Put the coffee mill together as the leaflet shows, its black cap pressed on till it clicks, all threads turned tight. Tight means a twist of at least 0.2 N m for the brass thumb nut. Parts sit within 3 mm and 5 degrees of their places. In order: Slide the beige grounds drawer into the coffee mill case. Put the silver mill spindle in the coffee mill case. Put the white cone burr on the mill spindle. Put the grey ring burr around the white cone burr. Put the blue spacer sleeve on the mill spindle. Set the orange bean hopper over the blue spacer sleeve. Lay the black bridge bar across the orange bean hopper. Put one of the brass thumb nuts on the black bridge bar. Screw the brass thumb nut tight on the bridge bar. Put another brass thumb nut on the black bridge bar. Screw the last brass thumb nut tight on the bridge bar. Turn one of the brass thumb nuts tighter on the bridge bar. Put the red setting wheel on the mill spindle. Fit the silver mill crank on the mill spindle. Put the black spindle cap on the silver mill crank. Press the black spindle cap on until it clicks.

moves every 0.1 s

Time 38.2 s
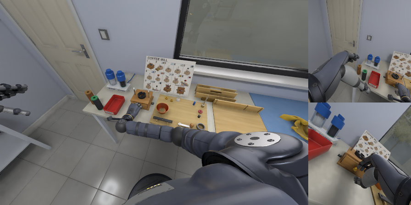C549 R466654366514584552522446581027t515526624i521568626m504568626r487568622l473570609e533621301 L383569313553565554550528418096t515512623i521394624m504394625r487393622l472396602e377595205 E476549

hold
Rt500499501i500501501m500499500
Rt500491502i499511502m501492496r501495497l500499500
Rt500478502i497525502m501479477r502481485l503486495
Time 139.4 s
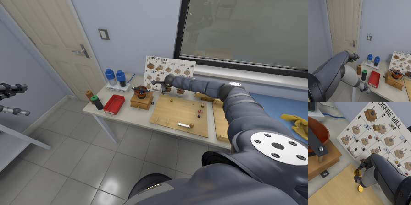C549 R518642403500600500493500600010t516530624i515565625m507545563r490542556l478541551e583576330 L383568313553565554550528418096t515512623i521394624m504394625r487393622l472396602e377595205 E476549

R468462491
R466462491
R465465490
R460474489
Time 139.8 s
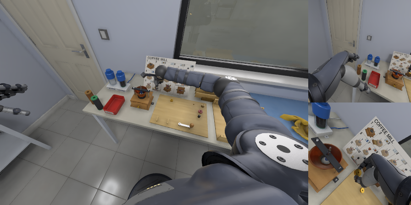C549 R503626399500600500493500600010t516530624i515565625m507545562r490542556l478541551e576572334 L383568313553565554550528418096t515512623i521394624m504394625r487393622l472396602e377595205 E476549

R459485488500501501500
R471497492
R487506496500500500500
R496509499e496499501
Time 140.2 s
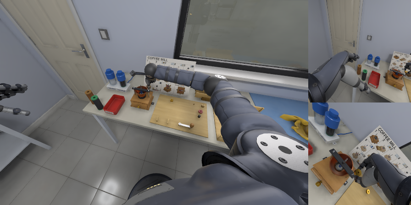C549 R491623396500600500493500600010t516530624i515565625m507545562r490542556l478541551e567573337 L383568313553565554550528418096t515512623i521394624m504394625r487393622l472396602e377595205 E476549

R499506500t499510498r500501499l500501500e497499501
R499502500
hold
hold
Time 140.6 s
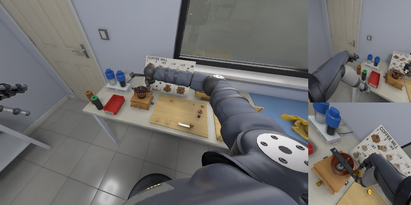C549 R490625396499600500493500600010t515529624i515564625m507545562r490543556l478542551e566573337 L383568313553565554550528418096t515512623i521394624m504394625r487393622l472396602e377595205 E476549

hold
hold
R500502499
R499504499
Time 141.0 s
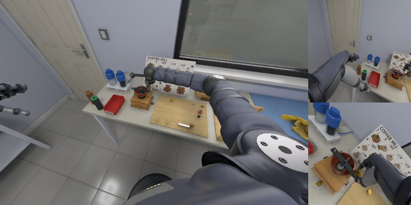C549 R490626396499600500493500600010t515529624i515564625m507545562r490543556l478542551e566573337 L383568313553565554550528418096t515512623i521394624m504394625r487393622l472396602e377595205 E476549

R498504499
R499503500
R500503500
R501503500
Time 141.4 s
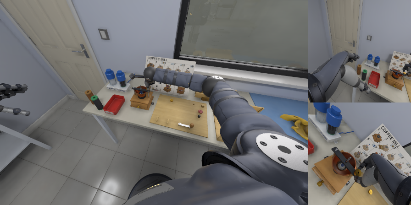C549 R489627396499600500493500600010t515529624i515564625m507545562r490543556l478542551e565574337 L383568313553565554550528418096t515512623i521394624m504394625r487393622l472396602e377595205 E476549

R501502500
R501502500
hold
hold
